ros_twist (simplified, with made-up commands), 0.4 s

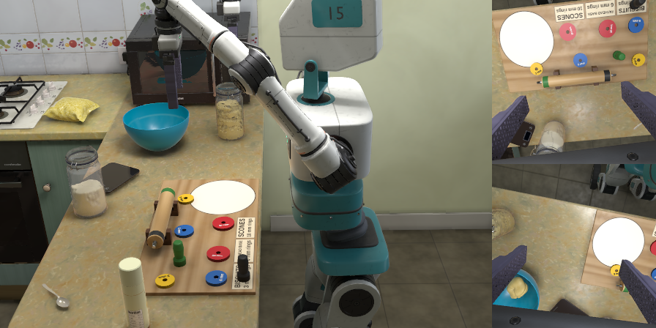R 291 -330 417, 0 0 -100, 0 100 0, 128. L 440 29 433, 0 0 -100, 0 100 0, 128. Base. Camera 240 1629 1074, 1 -88 -47, -100 1 -4

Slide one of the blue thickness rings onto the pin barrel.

right_twist: {linear: {x: 0.000, y: -0.001, z: 0.000}, angular: {x: 0.00, y: 0.00, z: 0.00}}
right_gripper: {position: 0.128}
left_twist: {linear: {x: 0.000, y: -0.001, z: 0.000}, angular: {x: 0.00, y: 0.00, z: 0.00}}
left_gripper: {position: 0.128}
cmd_vel: {linear: {x: 0.000, y: 0.000}, angular: {z: 0.244}}
